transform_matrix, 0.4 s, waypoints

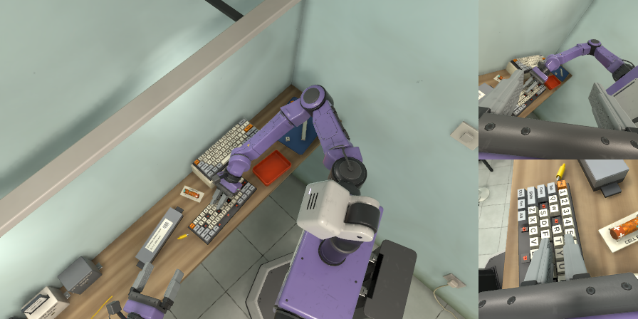R 462 -119 48, 19 68 -71, 96 -27 0, 20. L 432 207 385, 7 -99 -14, -90 -13 41, 94. Base. Camera 157 264 1376, 20 -40 -89, -91 -41 -3
right matrix: 0.193 0.962 0.192 0.462 0.682 -0.272 0.679 -0.119 0.706 0.000 -0.709 0.048; gripper: 0.020
left matrix: 0.421 -0.904 0.074 0.432 -0.096 -0.125 -0.987 0.207 0.902 0.409 -0.140 0.385; gripper: 0.094
base: 0.000 0.000 0.000

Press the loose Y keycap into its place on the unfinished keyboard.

right matrix: 0.201 0.959 0.200 0.462 0.680 -0.283 0.677 -0.121 0.706 0.000 -0.709 0.052; gripper: 0.000
left matrix: 0.421 -0.904 0.074 0.432 -0.096 -0.126 -0.987 0.206 0.902 0.408 -0.139 0.385
base: 0.001 0.000 0.000
